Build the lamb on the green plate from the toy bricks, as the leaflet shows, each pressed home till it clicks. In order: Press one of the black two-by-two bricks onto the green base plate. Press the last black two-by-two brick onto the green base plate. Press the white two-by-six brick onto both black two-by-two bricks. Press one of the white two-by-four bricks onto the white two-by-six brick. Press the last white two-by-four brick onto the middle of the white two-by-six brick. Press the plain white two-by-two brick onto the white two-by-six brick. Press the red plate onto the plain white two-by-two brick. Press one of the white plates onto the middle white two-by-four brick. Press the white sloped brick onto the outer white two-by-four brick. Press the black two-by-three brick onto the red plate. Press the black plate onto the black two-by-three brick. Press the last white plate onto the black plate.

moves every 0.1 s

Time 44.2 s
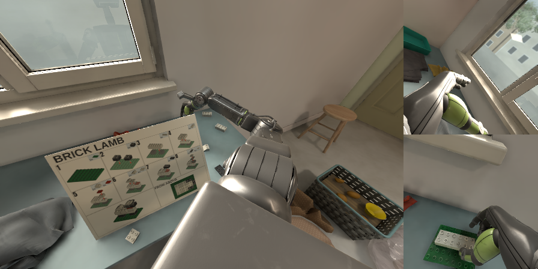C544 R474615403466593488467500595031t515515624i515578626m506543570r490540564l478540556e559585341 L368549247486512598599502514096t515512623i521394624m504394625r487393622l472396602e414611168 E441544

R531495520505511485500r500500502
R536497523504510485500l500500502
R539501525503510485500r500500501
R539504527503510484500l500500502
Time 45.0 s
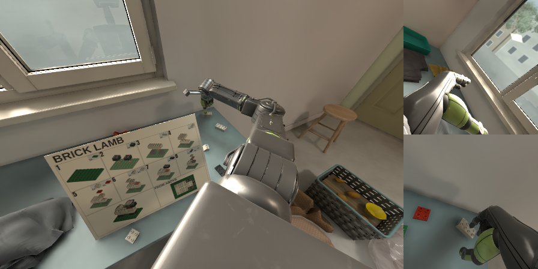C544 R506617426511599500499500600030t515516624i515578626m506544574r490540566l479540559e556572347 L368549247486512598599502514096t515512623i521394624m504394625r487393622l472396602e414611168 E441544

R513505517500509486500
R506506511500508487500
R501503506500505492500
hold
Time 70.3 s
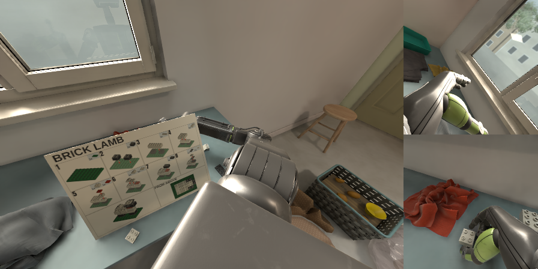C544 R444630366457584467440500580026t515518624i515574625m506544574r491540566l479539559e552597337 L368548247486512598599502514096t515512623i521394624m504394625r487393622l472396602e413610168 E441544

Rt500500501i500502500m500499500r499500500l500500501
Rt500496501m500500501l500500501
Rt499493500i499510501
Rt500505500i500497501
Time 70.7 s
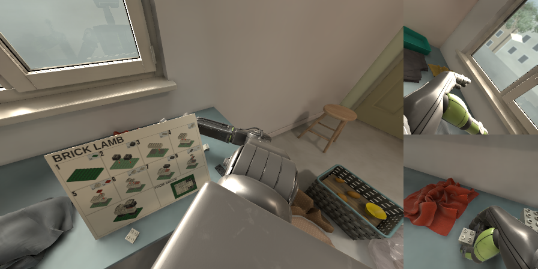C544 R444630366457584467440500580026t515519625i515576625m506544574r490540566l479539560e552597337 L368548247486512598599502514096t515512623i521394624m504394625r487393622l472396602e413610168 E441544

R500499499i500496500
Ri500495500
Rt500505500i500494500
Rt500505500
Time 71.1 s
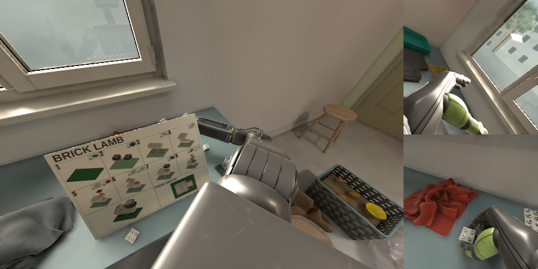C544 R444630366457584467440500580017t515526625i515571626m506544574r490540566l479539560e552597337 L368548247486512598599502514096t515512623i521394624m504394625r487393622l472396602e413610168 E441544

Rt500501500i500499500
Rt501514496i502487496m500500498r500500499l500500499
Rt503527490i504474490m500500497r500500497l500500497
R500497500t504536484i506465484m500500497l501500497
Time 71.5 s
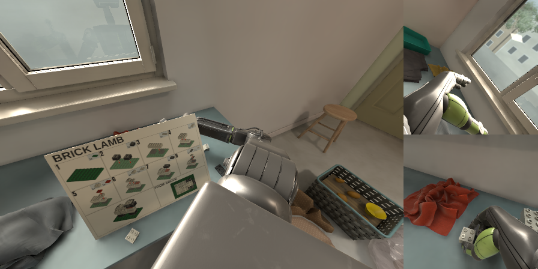C544 R444630366457584467440500580013t515528624i516568625m506544572r490540564l479539558e552597337 L368548247486512598599502514096t515512623i521394624m504394625r487393622l472396602e413610168 E441544

R500490501i505466485m500500497r500500497
R499481503m500500497r500500497l501501497
R499472509i506466485m500500497
R500467516m500500497r500500497l500500498
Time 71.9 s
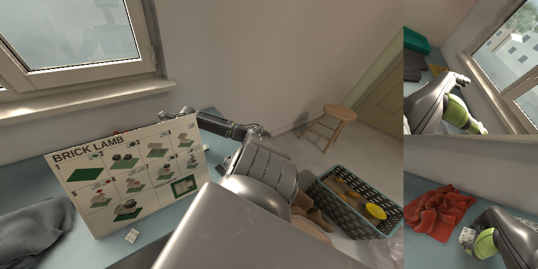C544 R444621369456584467440500580012t515529624i516568625m507544569r490540561l479540554e552594339 L368548247486512598599502514096t515512623i521394624m504394625r487393622l472396602e413610168 E441544

R506465524m500500497r500501497l500500498
R513466530
R522471533i504465485m500500497r500501498l500501498
R530478533500501500500
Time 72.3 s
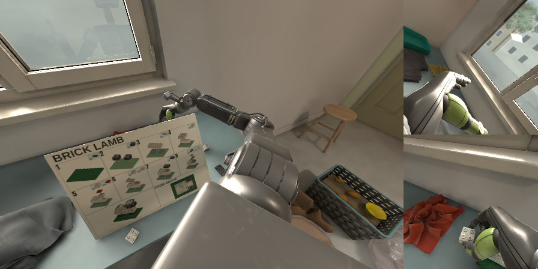C544 R451608382456584467440500580012t515529624i516568625m507544565r490541558l479540552e553585344 L368548247486512598599502514096t515512623i521394624m504394625r487393622l472396602e413610168 E441544

R535486531500503500500
R538493530500504500500m500501498r500501499l500501499
R540500528500505500500
R539506526501506500500
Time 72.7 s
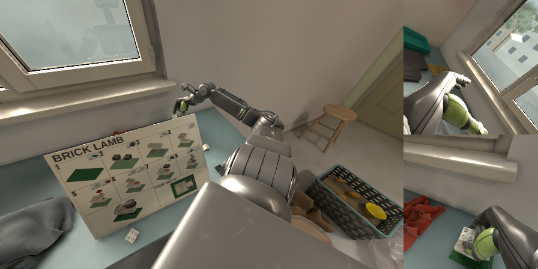C544 R468606396454584470446500584013t515529624i515568625m507545563r490542557l478541551e559582342 L368548247486512598599502514096t515512623i521394624m504394625r487393622l472396602e413610168 E441544

R534513523501506500500r500501499
R527517518500506500500
R516517511500504500500
R506514506
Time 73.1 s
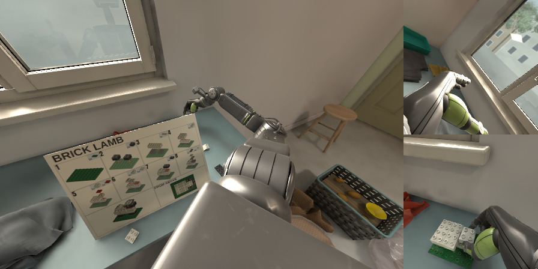C544 R477613403452583473451500587013t515529624i515568625m507545563r490542556l478541551e562587338 L368548247486512598599502514096t515512623i521394624m504394625r487393622l472396602e413610168 E441544

R501508502
R500503500
R500501499
hold
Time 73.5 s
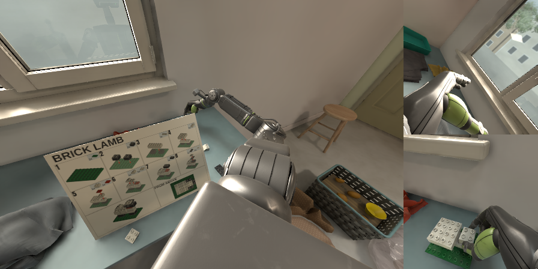C544 R478616404452584474452500587013t515529624i515568625m507545563r490542556l478541551e562588338 L368548247486512598599502514096t515512623i521394624m504394625r487393622l472396602e413610168 E441544

hold
hold
R498500498
R496501496500500499500
R495501495
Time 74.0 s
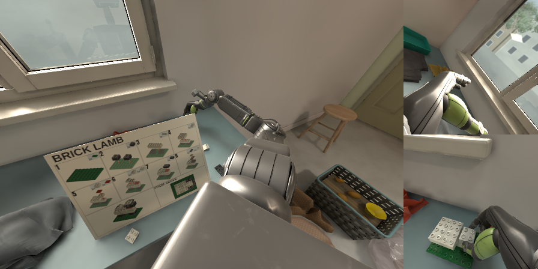C544 R477616403452584474452500587013t515529624i515568625m507545563r490542556l478541551e561588338 L368548247486512598599502514096t515512623i521394624m504394625r487393622l472396602e413610168 E441544

R495500496
R497502497
R499502498
R499502499
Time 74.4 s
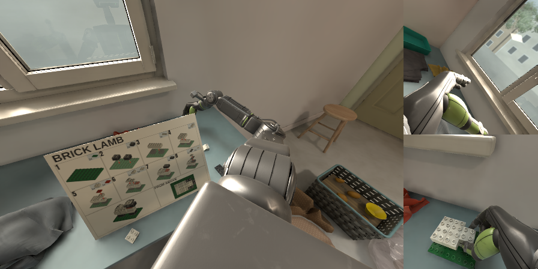C544 R476617402453584474452500587013t515529624i515568625m507545563r490542556l478541551e561588338 L368548247486512598599502514096t515512623i521394624m504394625r487393622l472396602e413610168 E441544

hold
R499500500
R500500500501500500500
R500500499
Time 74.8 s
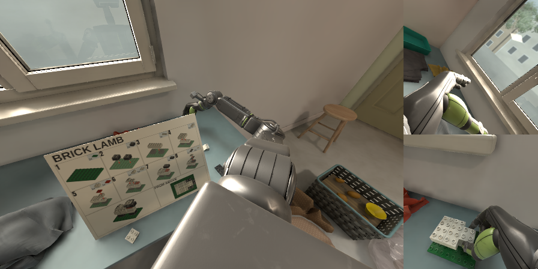C544 R475618402453584474452500587013t515529624i515568625m507545563r490542556l478541551e561589338 L368548247486512598599502514096t515512623i521394624m504394625r487393622l472396602e413610168 E441544

hold
R500501499
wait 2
R500503499
R500507499
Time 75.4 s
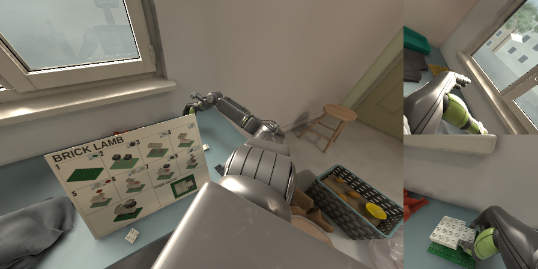C544 R475618403452584475452499587013t516529624i515568625m507545563r490542556l478541551e561589338 L368548247486511598599502514096t515512623i521394624m504394625r487393622l472396602e413610168 E441544

R500510498
R500513498
R500512499
hold
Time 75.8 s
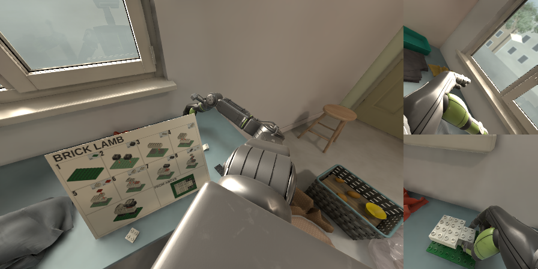C544 R475619403451584475452498587013t516529624i516568625m507545563r490542556l478541551e560590338 L368548247486511598599502514096t515512623i521394624m504394625r487393622l472396602e413610169 E441544

R500505498
R500500498
R499499499t503533486r499501500l500501500
hold
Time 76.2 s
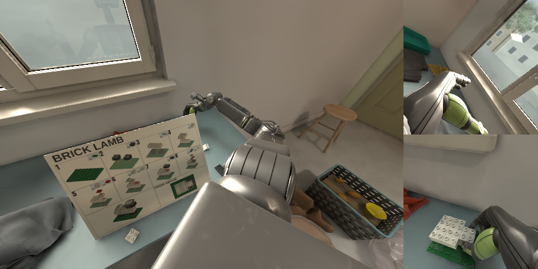C544 R475619402452584474451499587013t516529624i515568625m507545563r490543556l478542551e561589337 L368548247486512598599502514096t515512623i521394624m504394625r487393622l472396602e413610168 E441544

hold
Rt502529488i505470488
Rt502524492i504474491
Rt501506500i502496501m500499503r500499501l500499500
Rt500482503i499522502m500498507r501498503l501498502
Rt498464500i499533499m500500508r500498507l500499503
Rt499465499i500530498m500500506r500499505l501497505
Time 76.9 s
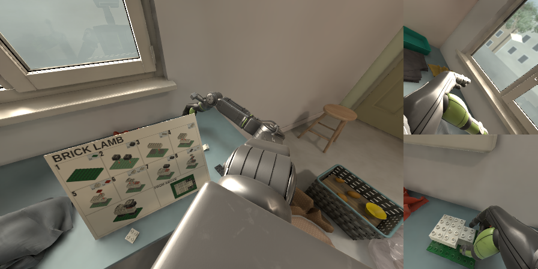C544 R475619402453584474451500587026t515520626i515580628m507543568r490541558l478541552e561589337 L368548247486511598599502514096t515512623i521394624m504394625r487393622l472396602e413610168 E441544

Rt501478497i501517497m500500505l501499506
Rt501489497i501507498r500500502
Rr500500502
Rt500497499r500500502l500500502
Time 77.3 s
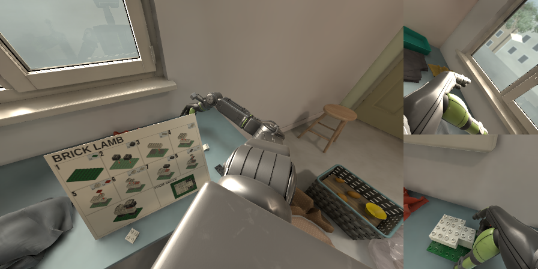C544 R475619402453584474452499587071t515489623i515605624m507543574r490541564l479539559e561589337 L368548247486511598599502514096t515512623i521394624m504394625r487393622l472396602e413610168 E441544

R500497499500499499500t500512501i500488501r500499502
R500493500502495497500t500517500i500489502
R500489500504491495500t500515498i500485497
R500490500505488493500t500510492i500487489
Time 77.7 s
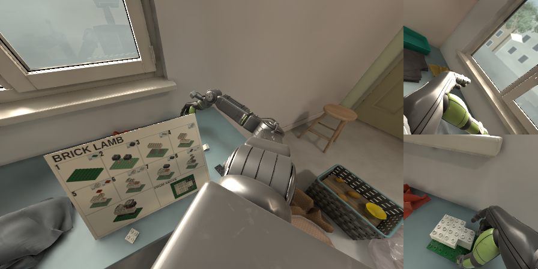C544 R475618402456586474447499585052t515502624i515595625m507543574r490540566l478539560e560587339 L368548247486512598599502514096t515512623i521394624m504394625r487393622l472396602e413610168 E441544

R500492502506486492500t500512484i500487483
R500494502506485492500i501491486
R501495502507485493500t499504498i500498500l500500499
R501496503508486493500t500500498i500500499
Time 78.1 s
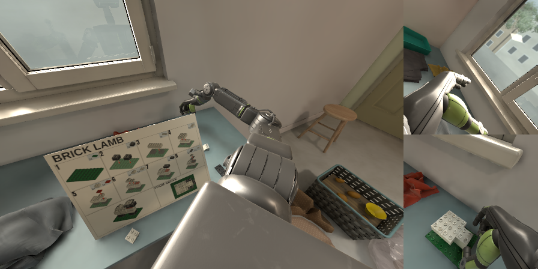C544 R477615403474593475429499570031t515515610i516578610m507543574r490540566l478539560e557581344 L368548247486512598599502514096t515512623i521394624m504394625r487393622l472396602e413610168 E441544

R501497504508486493500t500504499i500496498
R501498505508485494500t501513495i502487493m500500497r500501498l501500498
R501500506508485494500t501520495i503482492r500500497l501501497
R500501506509486495500t500498498i499503500m500500501r500500501l500500501
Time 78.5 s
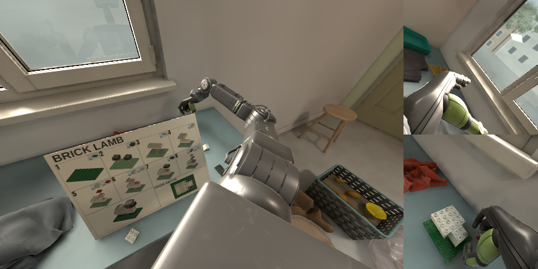C544 R478615406489598482415500553013t516526607i518566605m507543572r490540564l479540558e552579347 L368548247486512598599502514096t515512623i521394624m504394625r487393622l472396602e413610168 E441544

R500502506510486495500i498510503l500500502
R501503507510486495500r500500502l500500502
R501503508510486496500l500500501
R501504508510485497500i500501500
